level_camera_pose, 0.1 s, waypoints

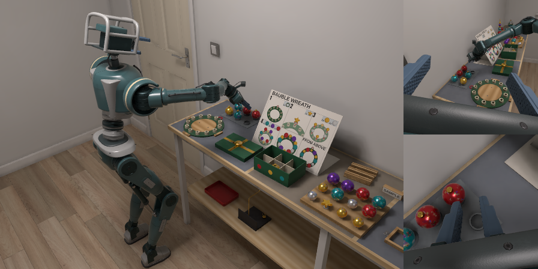R 210 975 1854, 68 72 10, 15 0 -99, 26. L -383 662 2083, 92 7 -39, -39 32 -86, 110. Base. Camera 1915, -3 53 85, 100 6 0
R552744713568572510515500401026 L404665771592507461461532414110 B500500500

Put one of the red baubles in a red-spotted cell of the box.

R553744723567572516523500403027 L404666771
